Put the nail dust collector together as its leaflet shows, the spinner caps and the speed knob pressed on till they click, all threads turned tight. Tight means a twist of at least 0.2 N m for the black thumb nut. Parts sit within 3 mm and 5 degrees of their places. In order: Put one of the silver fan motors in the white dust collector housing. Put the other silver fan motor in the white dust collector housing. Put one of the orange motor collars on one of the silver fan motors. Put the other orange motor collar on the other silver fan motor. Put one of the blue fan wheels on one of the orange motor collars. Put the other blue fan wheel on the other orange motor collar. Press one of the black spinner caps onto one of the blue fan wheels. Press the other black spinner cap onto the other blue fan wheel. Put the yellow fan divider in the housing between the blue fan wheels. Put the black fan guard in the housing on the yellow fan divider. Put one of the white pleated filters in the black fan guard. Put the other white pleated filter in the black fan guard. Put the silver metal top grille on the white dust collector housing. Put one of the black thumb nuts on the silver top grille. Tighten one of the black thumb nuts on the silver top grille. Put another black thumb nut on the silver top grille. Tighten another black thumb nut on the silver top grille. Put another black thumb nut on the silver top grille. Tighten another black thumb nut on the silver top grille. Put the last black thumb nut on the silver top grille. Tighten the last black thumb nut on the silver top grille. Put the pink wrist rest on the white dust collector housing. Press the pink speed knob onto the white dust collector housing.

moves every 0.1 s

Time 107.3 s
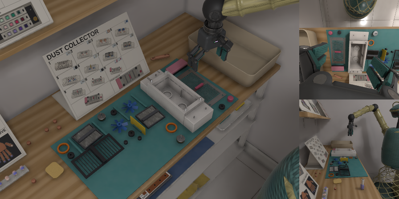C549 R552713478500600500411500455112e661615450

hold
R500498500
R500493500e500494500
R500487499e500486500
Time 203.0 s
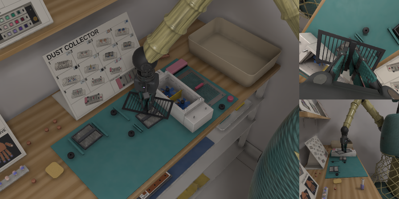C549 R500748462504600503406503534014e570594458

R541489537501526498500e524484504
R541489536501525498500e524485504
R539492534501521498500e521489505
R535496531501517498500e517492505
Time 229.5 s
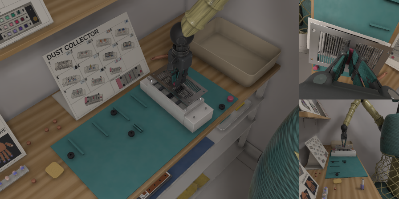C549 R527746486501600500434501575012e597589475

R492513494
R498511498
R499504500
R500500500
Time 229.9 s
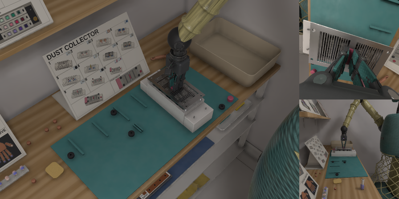C549 R526750486500600500434501575012e592592475

hold
hold
hold
R500502499
R500504499
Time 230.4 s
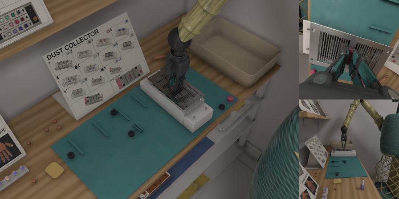C549 R526750486500600500434500575012e592592475

R500506500
R500506500e499505504
R501506499e498505504
R501506499
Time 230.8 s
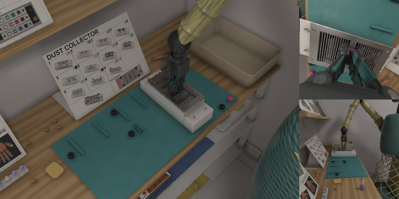C549 R526753486500600500434501575012e590594476

R500506500
R500506499
R500505500
R500503500
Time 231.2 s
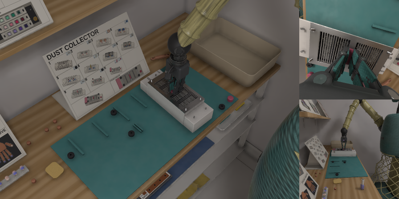C549 R526756486500600500434500575012e588595476

hold
hold
R500501499500501500528
R500500499
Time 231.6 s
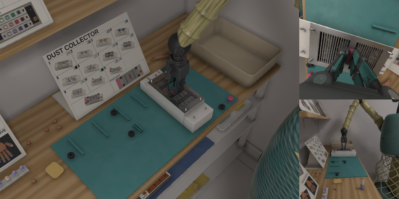C549 R526756486500600500435500576017e588595476

R500499500500500500500
R500496500
R501487499500498500500
R503479499500496500500
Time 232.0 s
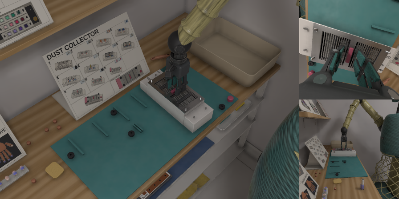C549 R526752485500600500433501574040e590594476

R510479498500491500500
R520485497500484500500e530492508
R532494495500474500500e536495514
R542501494500466500500e540498518
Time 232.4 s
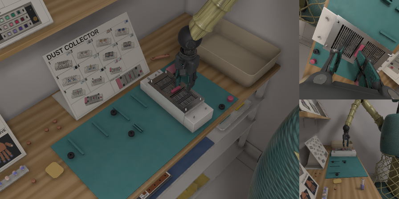C549 R537747484500600500414500551040e602590478

R545504493500461500500e541501519
R545506493500458499500e541505520
R544507493500457499500e541507520
R544508493500458499500e542508519
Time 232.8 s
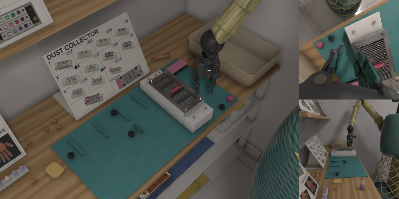C549 R556750481500600500400500490040e621591487

R545509492500459499500e540509517
R545511492500461499500e536509514
R537515494500468500500e524509511
R526519496500477500500e508510510
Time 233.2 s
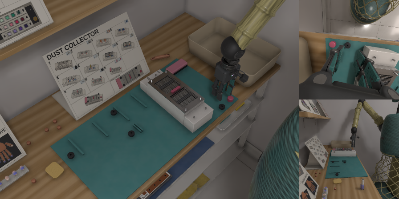C549 R574755478499600500419499441040e636595493

R514525497500487499500e488512510
R505528499500494499500e474514509
R500527500e471514508
R500522500e477513507
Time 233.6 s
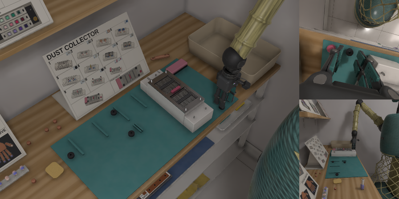C549 R576767478500600499425500434040e628600497

R500513499e487508504
R500504499
hold
hold
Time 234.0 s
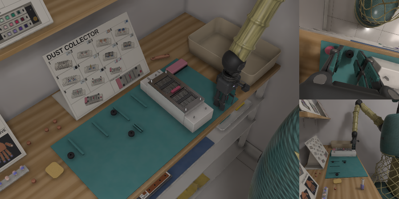C549 R576769478500600499425500434040e625603498

R499506500
R498512499
R498512499
R499508500
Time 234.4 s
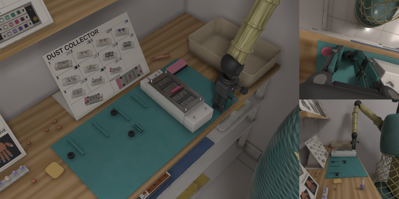C549 R576773478500600499425500434040e621605499

R500504500
hold
hold
R500500499500500500460
hold
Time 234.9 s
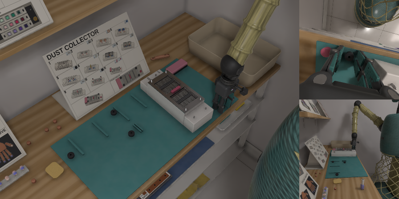C549 R576774478500600499425500434039e620606500

hold
hold
hold
hold
R500488500
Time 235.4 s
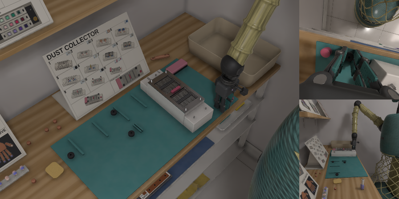C549 R576774478500600499425500434021e620606500

R500477500500499500500e516483490
R499472499500492500500e522482490
R498473499500483499500e525486493
R495478499500471499500e525493498
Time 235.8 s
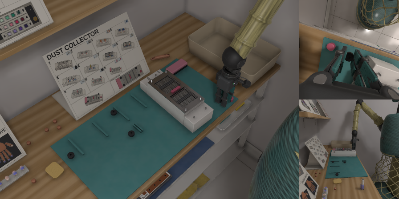C549 R576763478500600500434500425021e629599496

R492482498500461500500e523501503
R490486498500457500500e520505506
R489488498500457500500e516507507
R489490498500457500500e514508508
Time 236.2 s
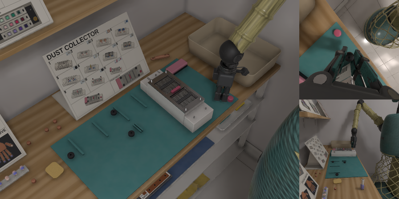C549 R572757477501600500488500401021e637600498

R489491498500456500500e512509508
R489491497500456500500e510510508
R489492497500456500500e508509508
R489492498500457500500e507510508
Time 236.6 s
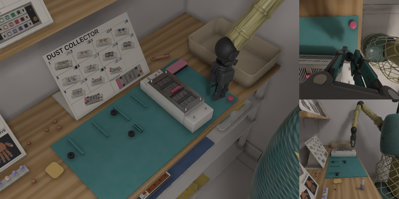C549 R567753476501600500552499415021e642604501

R489493498500457500500e506510508
R488493498500456500500e505510507
R488493498500456500500e504510507
R488493497500456500500e503510507
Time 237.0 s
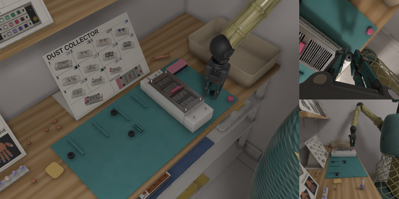C549 R562750475501600500593499464021e644609504

R488493497499456501500e502509507
R487494497499457500500e500509507
R486494498500457500500e498510507
R485495497500456500500e496510506
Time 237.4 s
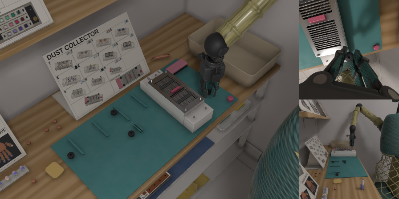C549 R556747474501600500596499529021e643613507

R484496497500458500500e493510506
R486504497500463500500
R490511498500470501500
R495510499500482501500
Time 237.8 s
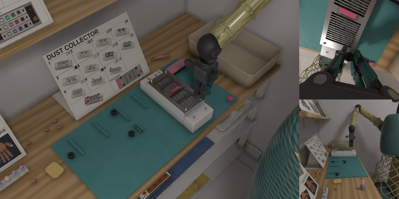C549 R551748473501600500570499571021e639617510

R499504499
hold
hold
hold
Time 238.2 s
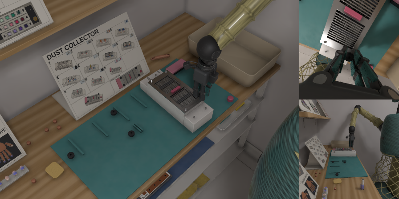C549 R550750473500600500562500578021e638618510

R501502501
R502504501
R501505500
R500506500
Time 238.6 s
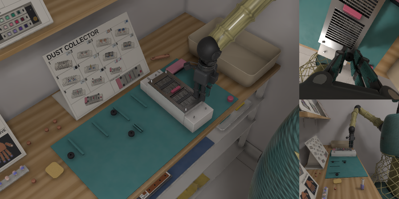C549 R551751473500600500562500578021e638618510

R499506500
R500506500
R500506500e498505503
R500505500
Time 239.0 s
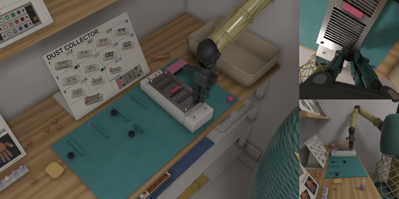C549 R551754473500600500562500578021e636620511

R500503500
hold
hold
R500503500500522500504
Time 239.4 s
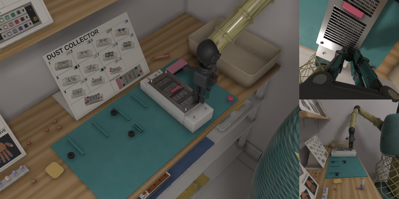C549 R551754473500600500565500576021e636620511

R500503500500543500500e493492495
R500503500500551499500
R500503500500553500500e490490493
R500503500500553500500
